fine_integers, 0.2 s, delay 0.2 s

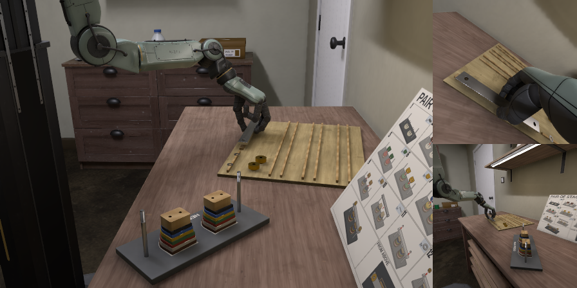R 483 313 35, 0 0 -100, 100 1 0, 22, tips 20 35 148, 31 76 150, 9 77 149, -13 50 71. Base. Camera 737 -925 452, -27 90 -35, 96 28 -2
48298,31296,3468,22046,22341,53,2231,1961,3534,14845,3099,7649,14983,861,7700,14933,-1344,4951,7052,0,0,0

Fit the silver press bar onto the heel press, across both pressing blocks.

48780,28089,7114,22398,21985,60,771,2255,6024,14039,2906,6365,14584,785,6604,14510,-1347,5100,6736,1,1,2
